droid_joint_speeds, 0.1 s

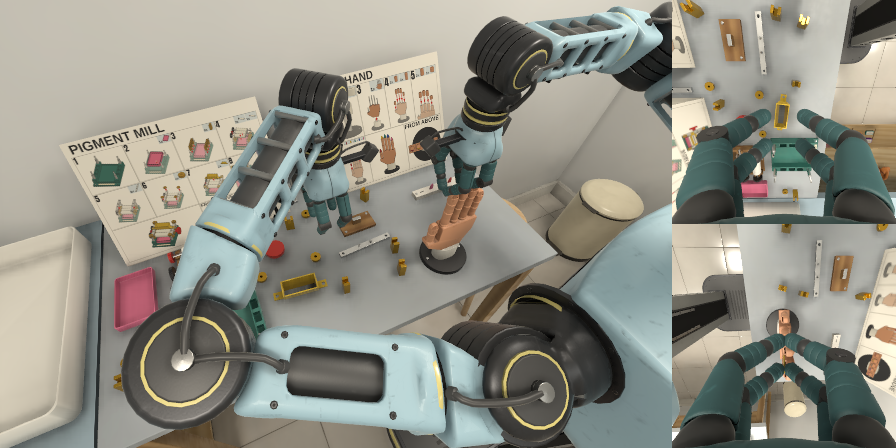R joints 111 7 -81 97 -71 98 -85, 346 60 271, 5 -1 -100, 100 -2 5, 0, tips 18 -5 130, 19 8 130, -19 8 131, -19 -7 130. L joints 118 69 -99 116 -73 101 -134, 405 278 237, 0 -1 -100, -100 4 0, 25, tips 18 21 131, 19 -21 131, -19 -21 131, -19 21 131. Torso joints 669. Base. Camera 60 401 676, 57 -23 -79, -41 -91 -3

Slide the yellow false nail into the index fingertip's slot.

[-0.07, 0.01, -0.07, 0.06, -0.08, -0.08, 0.01, 1.00, 0.000, 0.000, 0.000, 0.000, 0.000, 0.000, 0.000, 0.000, 0.000, 0.000, 0.000, 0.000, 0.00, 0.00, 0.00, 0.00, 0.00, 0.00, 0.00, 0.78, 0.000, 0.000, 0.000, 0.000, 0.000, 0.000, 0.000, 0.000, 0.000, 0.000, 0.000, 0.000, 0.000, 0.000, 0.000, 0.00]
